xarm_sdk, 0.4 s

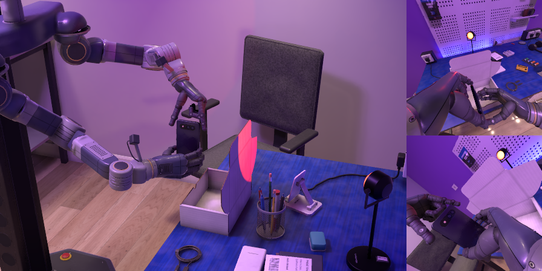R 557 58 932, 1 100 -10, 100 -1 2, 70, tips 15 6 125, 21 91 126, 4 91 125, -13 91 121, -28 88 109. L 559 76 1013, 0 -50 -86, -100 0 0, 64, tips 15 7 125, 15 -101 125, 6 -44 70, -10 -40 63, -22 -39 56. Base. Camera 1160 -1299 1722, -33 83 -45, 93 36 -2
right.set_servo_cartesian([556.8, 57.8, 932.2, 170.2, -84.5, 99.3])
right.set_gripper_position(621)
right.move_thumb(15.3, 5.7, 125.2)
right.move_index(20.8, 90.5, 125.5)
right.move_middle(3.6, 91.0, 125.1)
right.move_ring(-12.7, 90.8, 121.5)
right.move_little(-27.7, 88.5, 108.8)
left.set_servo_cartesian([558.8, 75.7, 1013.3, -180.0, -30.1, -90.0])
left.set_gripper_position(571)
left.move_thumb(14.8, 7.1, 124.5)
left.move_index(14.6, -100.6, 125.3)
left.move_middle(6.0, -44.1, 69.9)
left.move_ring(-9.7, -40.3, 62.6)
left.move_little(-21.6, -39.4, 56.1)
base.move(0.0, 0.0, 0.0)

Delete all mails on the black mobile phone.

right.set_servo_cartesian([556.7, 57.8, 932.9, 169.9, -84.5, 99.6])
right.set_gripper_position(491)
right.move_thumb(17.1, 39.6, 120.4)
right.move_index(20.7, 69.9, 124.5)
right.move_middle(3.9, 81.6, 124.4)
right.move_ring(-12.5, 85.4, 121.6)
right.move_little(-27.8, 88.5, 108.8)
left.set_servo_cartesian([558.3, 80.3, 1015.5, -180.0, -30.2, -90.0])
left.set_gripper_position(572)
left.move_thumb(14.9, 6.7, 124.7)
left.move_index(14.7, -100.4, 125.6)
left.move_middle(6.0, -43.1, 73.9)
left.move_ring(-9.8, -40.6, 66.0)
left.move_little(-21.5, -39.4, 58.1)
base.move(0.1, -0.1, 0.0)
